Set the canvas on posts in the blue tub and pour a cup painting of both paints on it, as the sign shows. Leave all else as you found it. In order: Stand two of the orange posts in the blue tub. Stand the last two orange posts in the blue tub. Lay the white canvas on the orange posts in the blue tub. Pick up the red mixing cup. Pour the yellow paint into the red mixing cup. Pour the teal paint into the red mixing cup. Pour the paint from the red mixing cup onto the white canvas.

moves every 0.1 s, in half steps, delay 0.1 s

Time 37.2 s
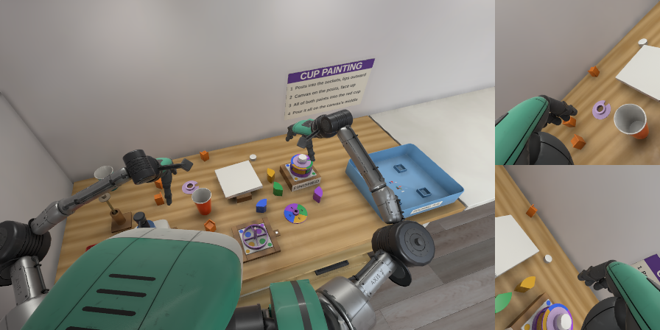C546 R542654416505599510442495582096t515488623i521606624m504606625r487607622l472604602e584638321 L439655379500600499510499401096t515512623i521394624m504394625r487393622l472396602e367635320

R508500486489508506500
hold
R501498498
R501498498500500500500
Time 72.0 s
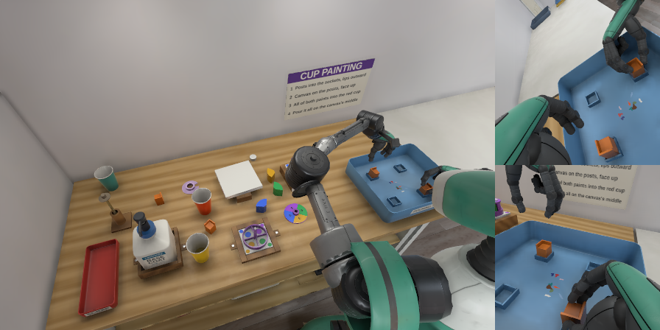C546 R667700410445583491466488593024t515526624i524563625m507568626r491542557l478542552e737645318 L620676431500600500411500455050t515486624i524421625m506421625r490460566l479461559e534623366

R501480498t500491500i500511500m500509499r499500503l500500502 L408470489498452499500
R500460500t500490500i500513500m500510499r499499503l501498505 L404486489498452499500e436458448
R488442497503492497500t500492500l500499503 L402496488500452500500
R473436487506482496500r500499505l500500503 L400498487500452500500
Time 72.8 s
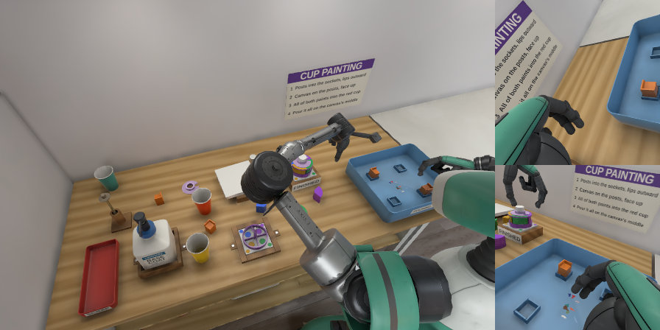C546 R658685406452586486446483583050t515514624i524579625m507580625r490540564l478540558e736645321 L578669427501600500463500407050t515486624i524421625m506421625r490460566l479461559e508609345

R427490471517452492500 L402500488499452502500e458518461
R427490471515454491500l500499501 L405498487499454502500
R427492471515454491500l500499501 L421500490497464501500
R429492472517452492500 L443500494497474501500
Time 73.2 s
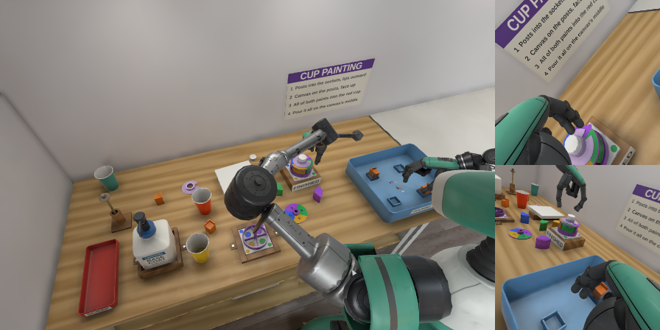C546 R643684400463591481420479556051t515514624i524580626m507580625r490540566l479540559e731652332 L557669425500600501498501400050t515486624i524421625m506421625r490460566l479461559e499611336

R429492472515452491500e459516560 L469500497499484502500
R429490472515454491500 L489498499e496504498
R428490469515454491500 Le497506501
R428492469516454490500
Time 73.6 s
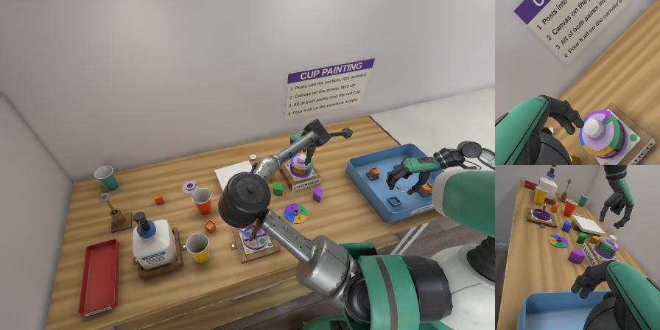C546 R627682394476595481404480522051t515514624i524580626m507580625r490540566l478539560e722656345 L549669424500600500511500401050t515486624i524421625m506421625r490460566l479461559e496612333

R428490469518454490500 L500498500500500500500
R428492469517454492500
R429492467515454491500
R431490468515454491500
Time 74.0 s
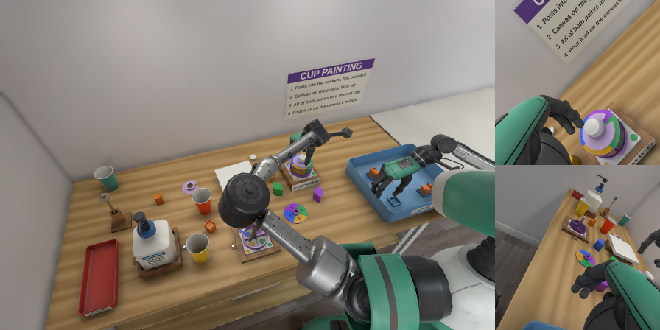C546 R612680388488598487402486485051t515514624i524580626m507580625r490540566l478539560e709658358 L549669424500600500511500401050t515486624i524421625m506421625r490460566l479461559e496613334

R431492468515454491500 L500500500
R434492472515456491500e421480543
R445494475514464493500
R460494482511474496500
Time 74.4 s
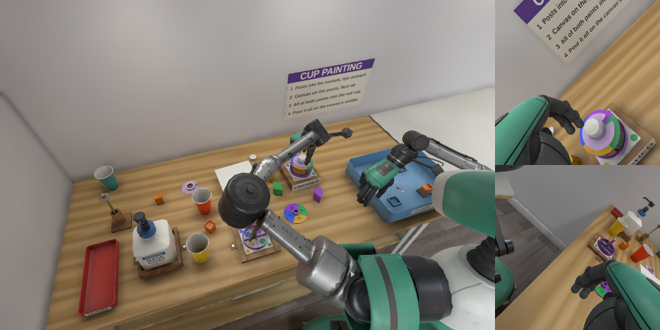C546 R597679382498600496413496451051t515514624i524580626m507580625r490540566l478539560e691655369 L549669424500600500511500401050t515486624i524421625m506421625r490460566l479461559e496613334

R478496490505484498500
hold
R499500497
hold
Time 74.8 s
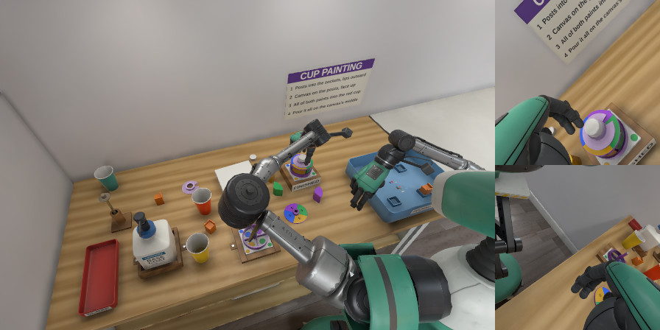C546 R592678379501600501420501439051t515514624i524580626m507580625r490540566l478539560e684653372 L549669424500600500511500401050t515486624i524421625m506421625r490460566l479461559e496613334

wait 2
B500501500
B501507502
B503516506
B505526509
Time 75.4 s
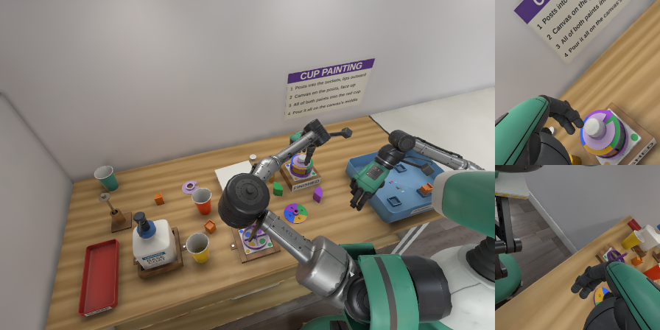C546 R590678379500600500420500439051t515514624i524580626m507580625r490540566l478539560e680653373 L547669424499600500512500401050t515486624i524421625m506421625r490460566l479461559e493613333

B507534512
R493500501 B508542515
B508549518
B509556520
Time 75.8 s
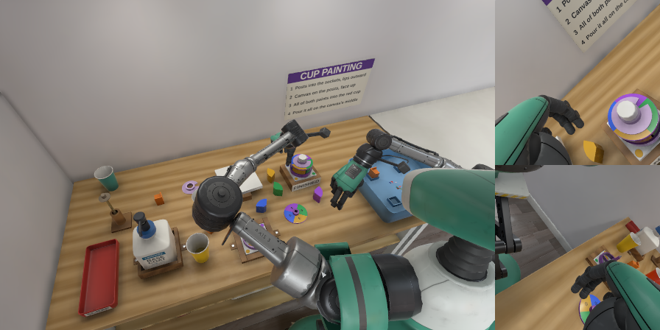C546 R573678381500600500423500437051t515514624i524580626m507580625r490540566l478539560e665653377 L528669424500600500515500401050t515486624i524421625m506421625r490460566l479461559e479613331

B510561522
B511564523
B512566524
B512567524
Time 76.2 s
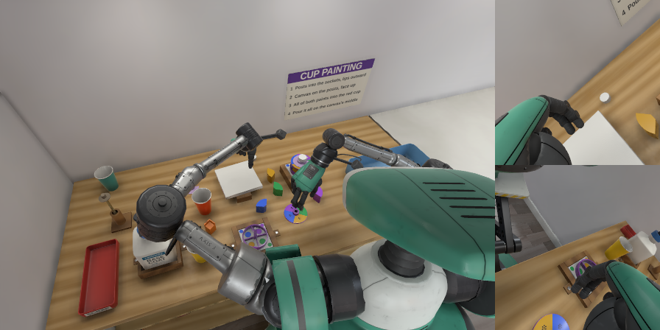C546 R540678381500600500427500432051t515514624i524580626m507580625r490540566l478539560e632653383 L493669421500600500521500402050t515486624i524421625m506421625r490460566l479461559e450613325

B511567524
B511566524
B511563523
B510558521
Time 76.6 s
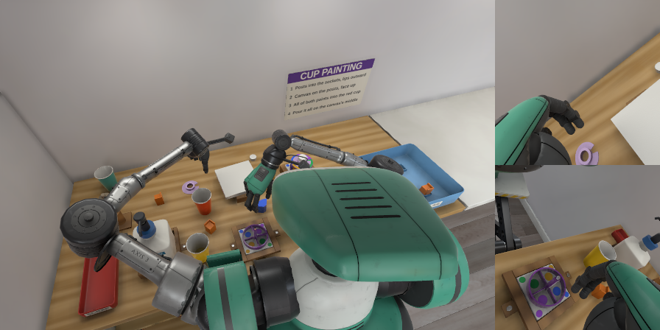C546 R503678379500600500432500427051t515514624i524580626m507580625r490540566l478539560e595653388 L453669415500600500528500404050t515486624i524421625m506421625r490460566l479461559e418613317

B509553519
B508546517
B507539514
B506531511
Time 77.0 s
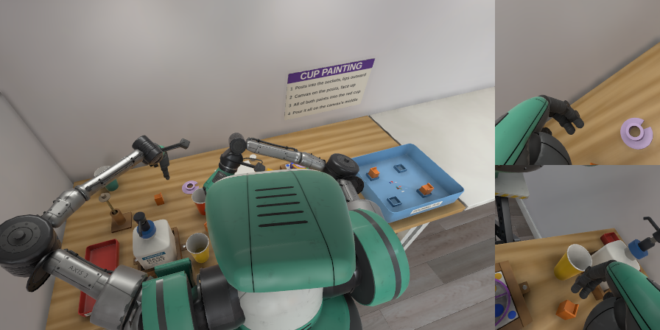C546 R474678375501600500437501423051t515514624i524580626m507580625r490540566l478539560e565653389 L422669408500600500534500406050t515486624i524421625m506421625r490460566l479461559e392613308

B504522508
B502512505
hold
hold
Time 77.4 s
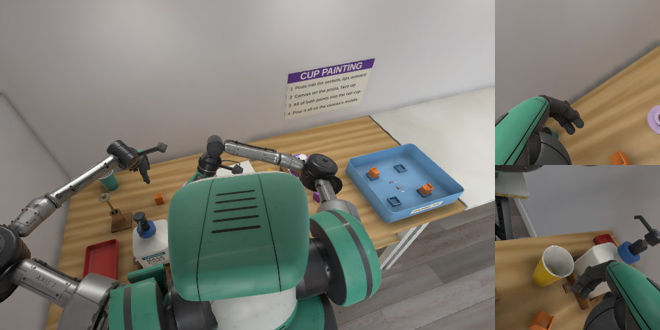C546 R461678372501600500439501421051t515514624i524580626m507580625r490540566l478539560e552653389 L408670404500600500536500407050t515486624i524421625m506421625r490460566l479461559e381613303

hold
hold
hold
hold
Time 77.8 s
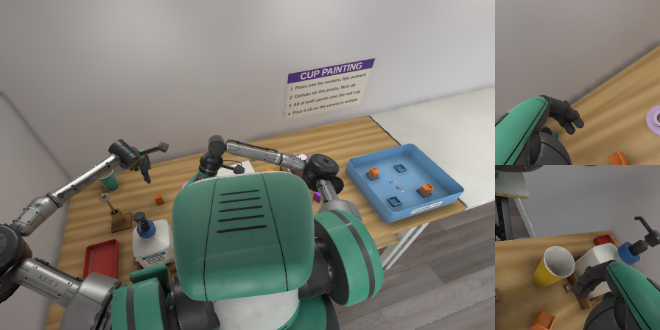C546 R462678372500600500439500421051t515514624i524580626m507580625r490540566l478539560e552653389 L409669404500600500536500407050t515486624i524421625m506421625r490460566l479461559e381613303

hold
hold
R503518499 L503524499
R504538500 L503552497
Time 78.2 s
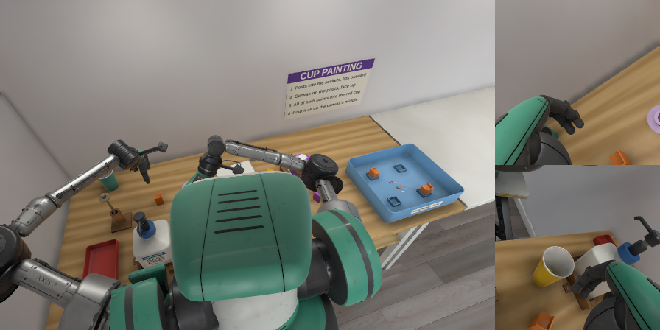C546 R462678372500600500439500421051t515514624i524580626m507580625r490540566l478539560e552653389 L409669404500600500537500407050t515486624i524421625m506421625r490460566l479461559e381613303

R506556501 L505576498e491538511
R509568500500498500500 L506592496e492540514
R507572499 L506598496
R504568500 L504592495
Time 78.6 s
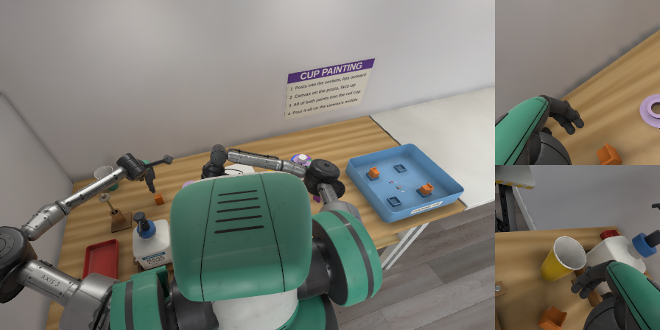C546 R463689372500600500439500421051t515514624i524580626m507580625r490540566l478539560e555659388 L410685404500600500536500407050t515486624i524421625m506421625r490460566l479461559e380619306

R502556501 L503576497e495542511
R500540500e506514496 L501556498
R500520500 L498530499
hold
